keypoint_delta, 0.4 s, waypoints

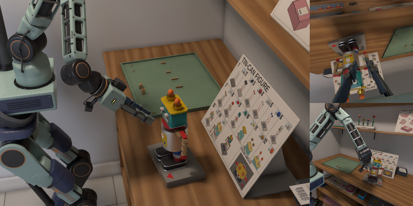R -61 832 1220, 67 71 23, -32 0 95, 31. Base. Camera 1012, -2 54 84, 100 4 0

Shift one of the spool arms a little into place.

R469529411534454513533454512 B500500500
